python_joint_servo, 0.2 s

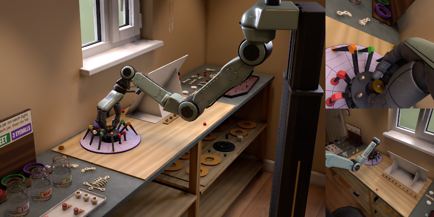R joints 21 36 80 32 -96 -53, 713 -117 84, 0 -1 -100, 75 66 -1, 28, tips 20 32 148, 31 79 149, 8 79 149, -13 48 79. Torso joints 548. Base. Camera 281 1857 979, 9 -92 -37, -100 -10 1
arm.servo_j([0.363, 0.629, 1.403, 0.554, -1.675, -0.924])
arm.gripper.move(0.028)
arm.move_thumb(0.020, 0.032, 0.148)
arm.move_index(0.031, 0.079, 0.149)
arm.move_middle(0.008, 0.079, 0.149)
arm.move_ring(-0.013, 0.048, 0.079)
torso.move(0.548)
base.move(0.000, 0.000, 0.000)

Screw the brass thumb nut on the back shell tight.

arm.servo_j([0.374, 0.744, 1.189, 0.647, -1.781, -1.234])
arm.move_index(0.031, 0.080, 0.149)
arm.move_middle(0.008, 0.080, 0.149)
